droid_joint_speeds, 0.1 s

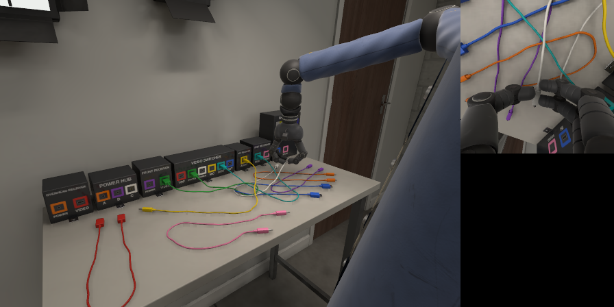R joints 118 58 -129 106 -74 4 107, 721 -500 52, 5 -9 -99, 89 46 1, 4, tips 0 -14 157, 15 12 159, -15 12 160. Torso joints 659. Base. Camera 82 250 423, 77 -55 -33, -58 -81 0

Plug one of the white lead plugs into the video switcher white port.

[0.11, -0.17, 0.10, 0.18, 0.02, 0.06, -0.24, 1.00, 0.000, 0.000, 0.000, 0.000, 0.000, 0.000, 0.000, 0.000, 0.000, 0.001, 0.000, 0.000, 0.00]
